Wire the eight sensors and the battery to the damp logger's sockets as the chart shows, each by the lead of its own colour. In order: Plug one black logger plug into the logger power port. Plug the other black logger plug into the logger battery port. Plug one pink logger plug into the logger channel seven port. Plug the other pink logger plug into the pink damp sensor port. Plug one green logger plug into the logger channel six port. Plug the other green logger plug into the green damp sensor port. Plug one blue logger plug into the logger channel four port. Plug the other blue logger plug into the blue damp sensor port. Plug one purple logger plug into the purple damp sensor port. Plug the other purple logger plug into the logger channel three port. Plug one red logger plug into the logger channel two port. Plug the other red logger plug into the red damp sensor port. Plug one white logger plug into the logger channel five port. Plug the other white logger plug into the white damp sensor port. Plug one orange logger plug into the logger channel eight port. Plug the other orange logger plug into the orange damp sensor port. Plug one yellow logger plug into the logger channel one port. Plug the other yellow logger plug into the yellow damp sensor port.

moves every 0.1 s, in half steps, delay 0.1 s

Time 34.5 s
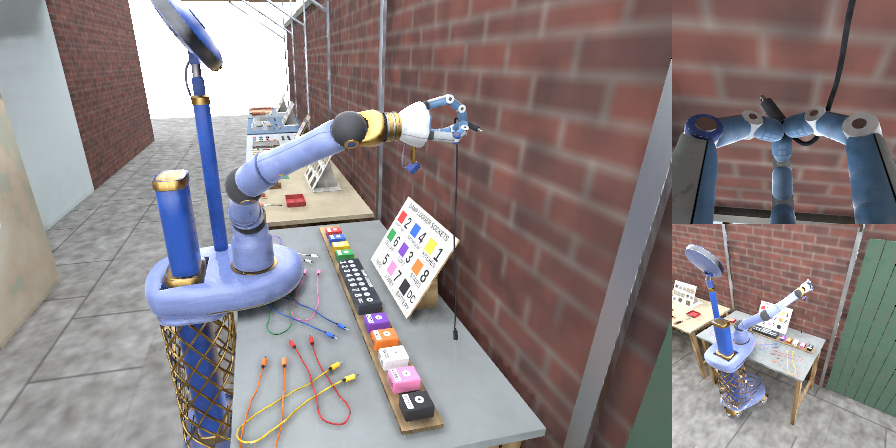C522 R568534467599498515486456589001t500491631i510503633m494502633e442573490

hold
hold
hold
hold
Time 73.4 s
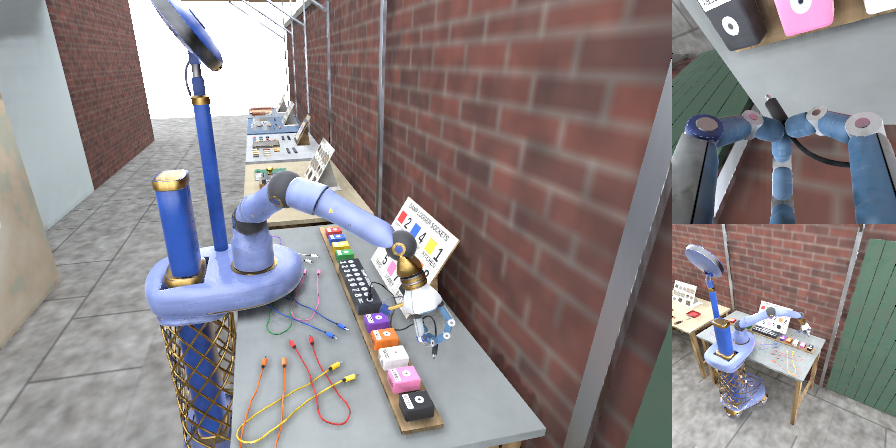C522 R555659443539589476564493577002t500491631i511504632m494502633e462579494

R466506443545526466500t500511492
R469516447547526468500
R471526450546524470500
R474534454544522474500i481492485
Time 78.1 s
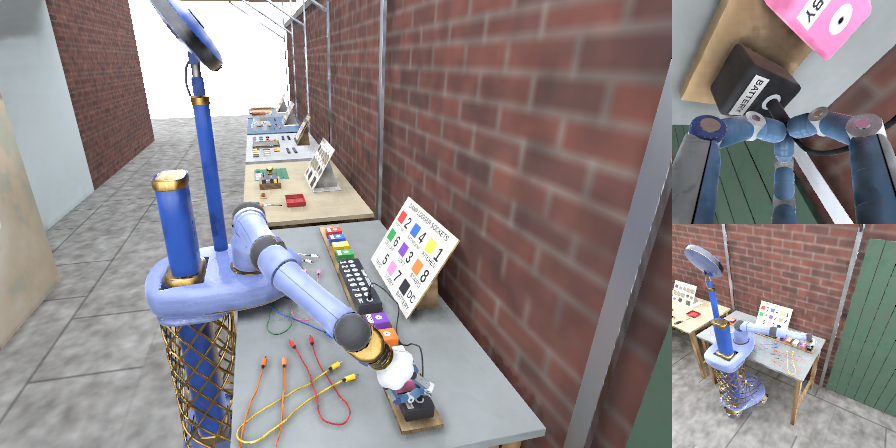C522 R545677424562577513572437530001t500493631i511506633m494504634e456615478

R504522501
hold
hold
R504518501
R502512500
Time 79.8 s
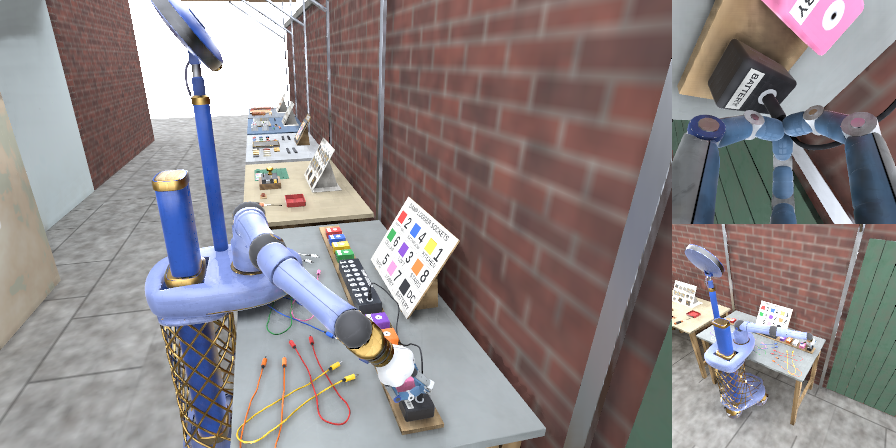C522 R545675424562577513572438530000t500492632i510502634m495502634e455613478

R500510500
R500516500t500512491i482493485m520490482
R500520500t500513490i480492483m521489480
R500522500
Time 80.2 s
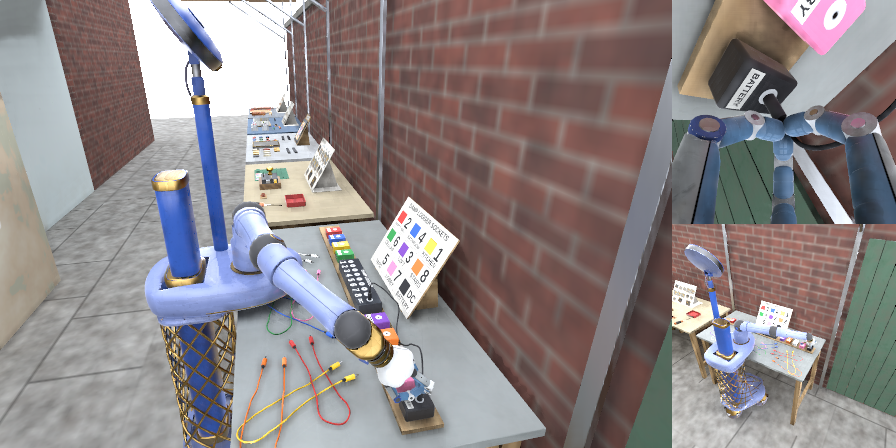C522 R545675424562577512572437530000t500492632i510503634m494503634e455614478

R500522500
hold
R502522502
hold
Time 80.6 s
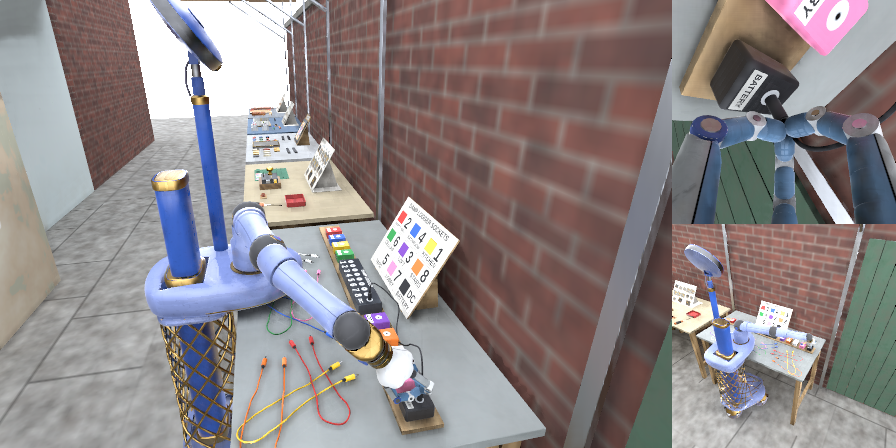C522 R545675424563577512571437530000t500494632i510504634m494504634e455614478

hold
R502520502
R502516502
R504512503
R503510505
R503512505
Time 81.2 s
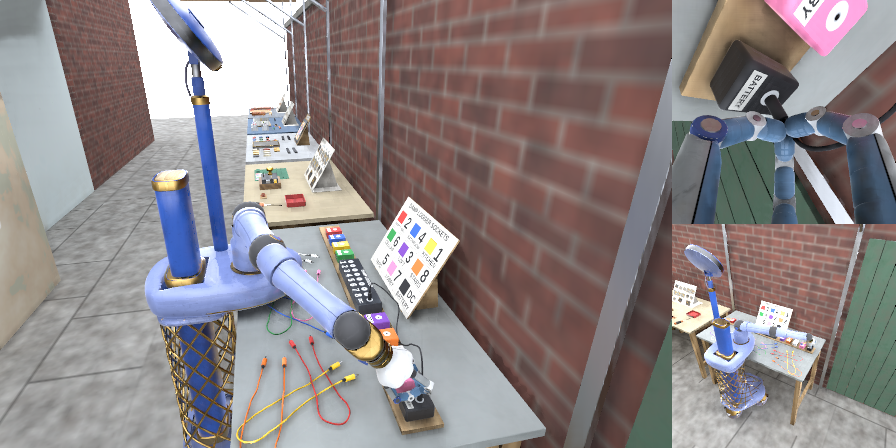C522 R545675424562577512572437530000t500493632i510504634m494504634e455614478

R504516503
R502520502
R502524502
R502526500
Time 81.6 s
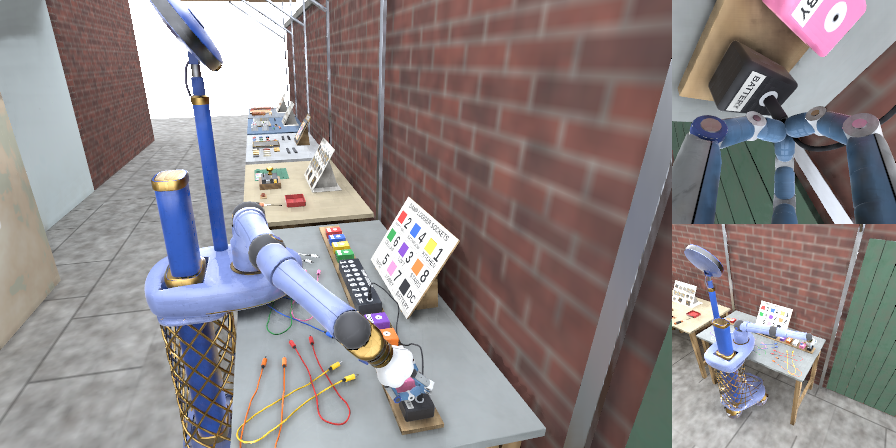C522 R545675424563577512572437530000t500494632i510504634m494504634e455614478

R504528501t500511491
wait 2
R504528501m521486481
R502530500
R502534500
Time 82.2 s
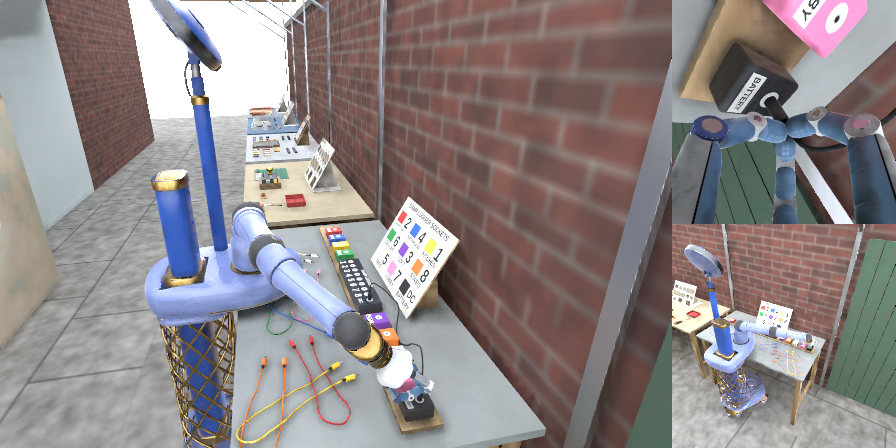C522 R545676424563577512571437530000t500494631i510505633m494505634e455614478

R502538500
R502538500
R502538498
hold
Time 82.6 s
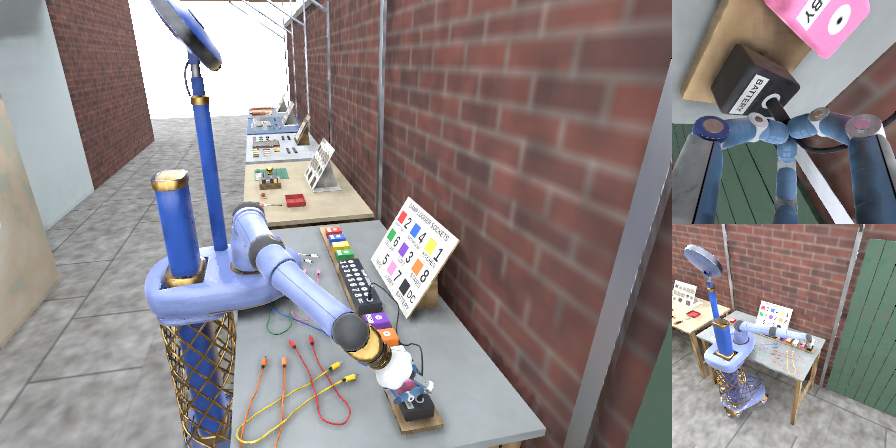C522 R544676424563576512571436530001t500496631i511506633m494507633e455615478

R504538501
hold
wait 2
R504538501m521484483
R504542503
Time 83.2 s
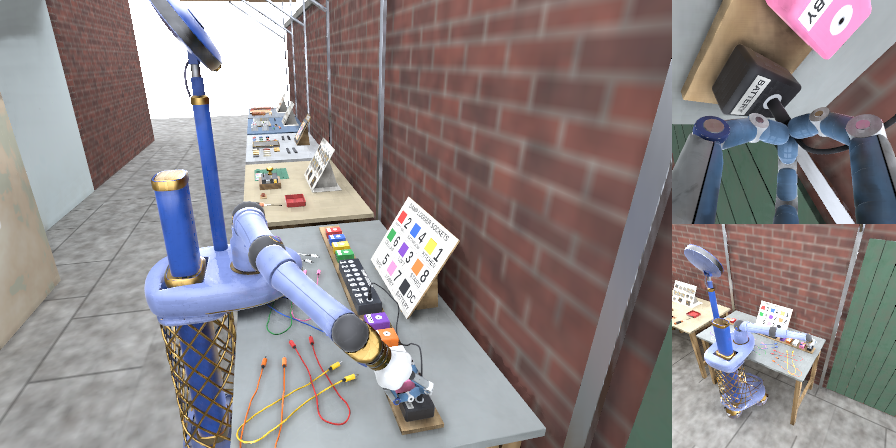C522 R544676424563576512571436530001t500496630i511507633m494507633e455615478

R504544503
R504544503t500508493
hold
hold
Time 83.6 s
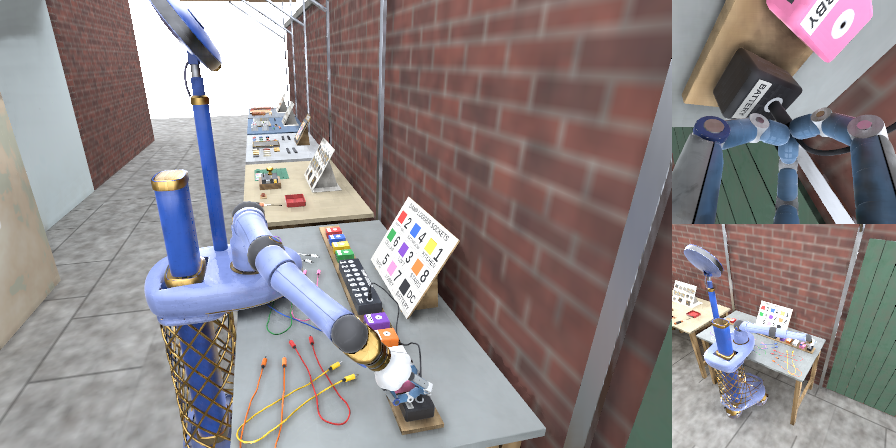C522 R544677424563576512571436530002t500496630i511508633m495508633e454615478

R506540501t500508494
hold
R506538501
R504518501
R502500500m521484483
R500498500t500504496i485490488m515488488
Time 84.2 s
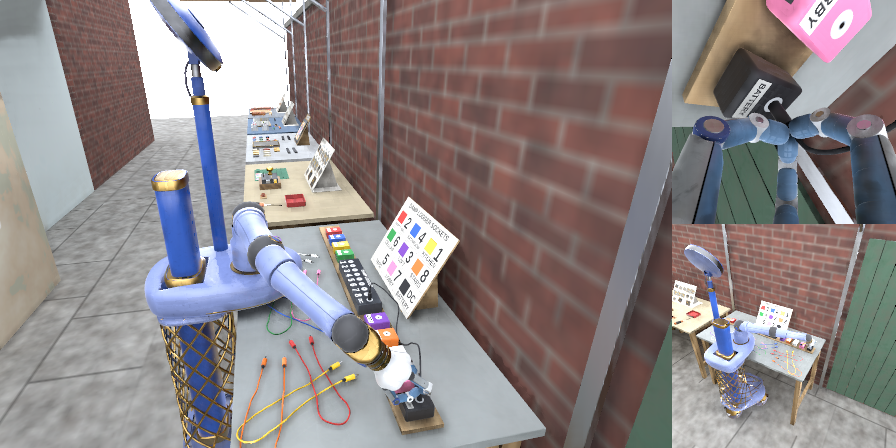C522 R544677424562577513572437530001t500495631i511506634m495506634e454614478

R500502500t500496499i494497494m502496495
Rt500491501i501502498m493502498
Ri502504499m491504499
Rt500494502i503504500m491505501
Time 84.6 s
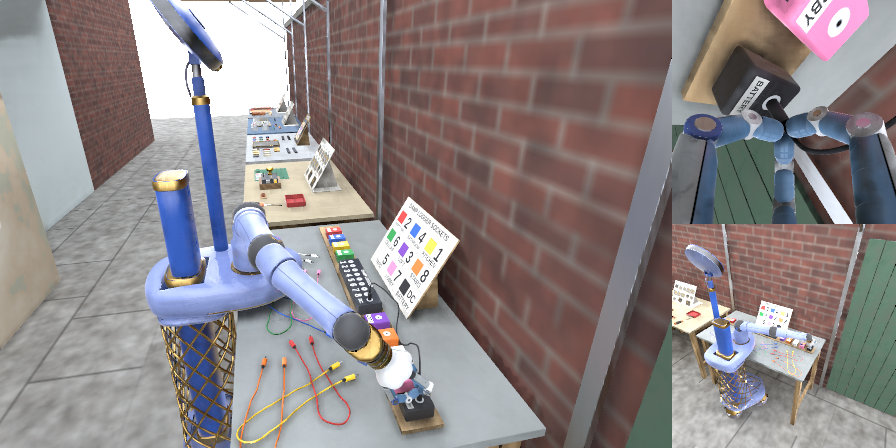C522 R544677424562577513572437530009t500487632i512506632m490506632e454614478

Ri502503500m496502501
hold
Rt500497500i502501500m499501500
Rt500495500i504502500m496502500
hold
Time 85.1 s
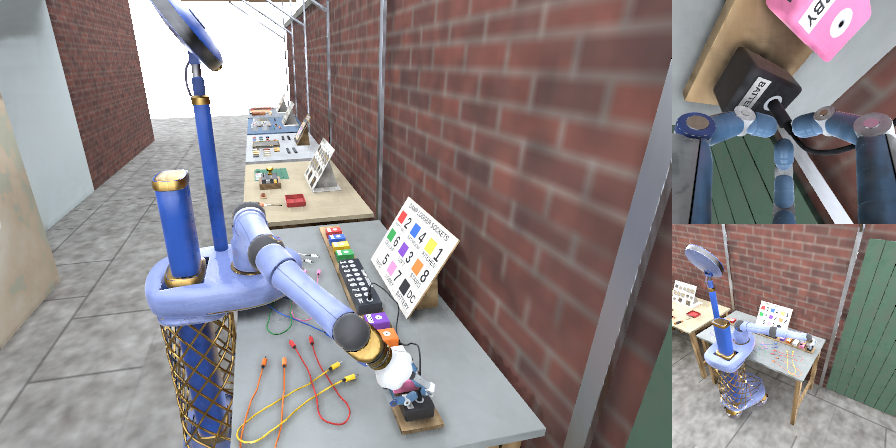C522 R544677424562577513572437530018t500483633i515509633m485508633e454614478

hold
hold
hold
hold
R498494500e494504497
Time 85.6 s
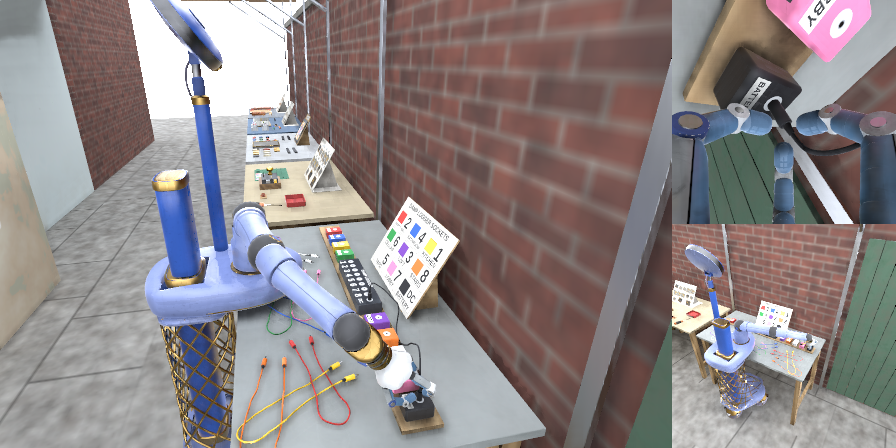C522 R544677424562577513572438530025t500480633i518511633m482510633e454614478

R496486499
R490474498
R484462497
R476448495
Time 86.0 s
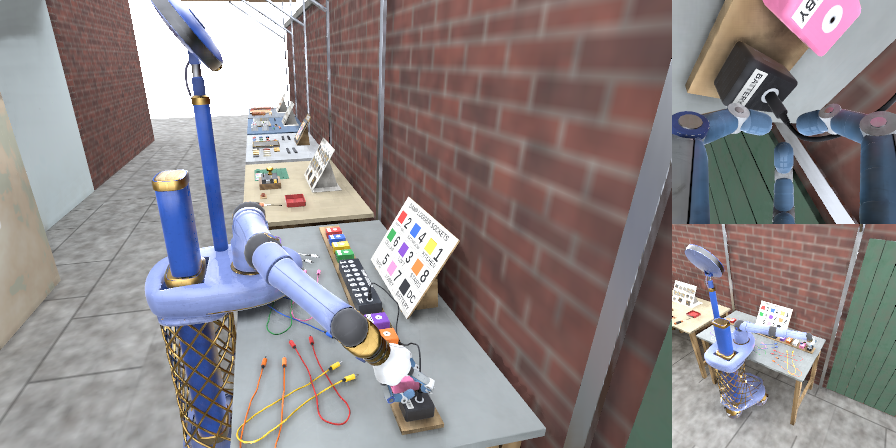C522 R543673424562577512572438530025t500480633i518511633m482510633e452612477

R469440494
R458434494
R451434491
R449442490
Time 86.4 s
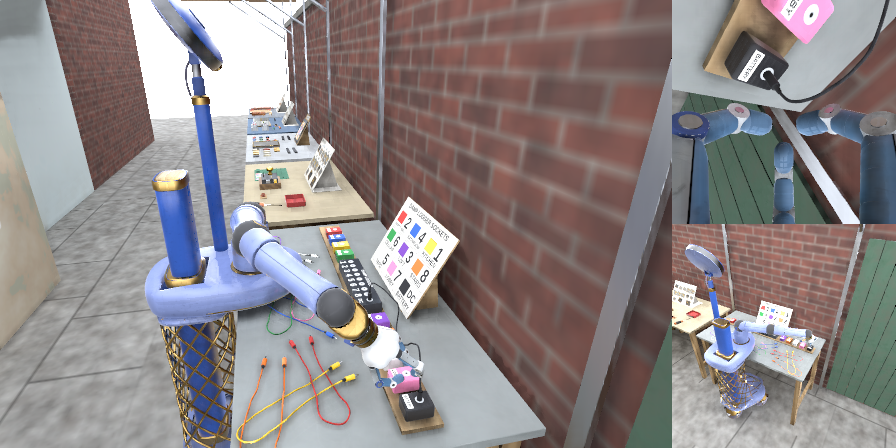C522 R535659422562578512572438530025t500480633i518511633m482510633e446604477

R455454491
R467468494
R476480495
hold
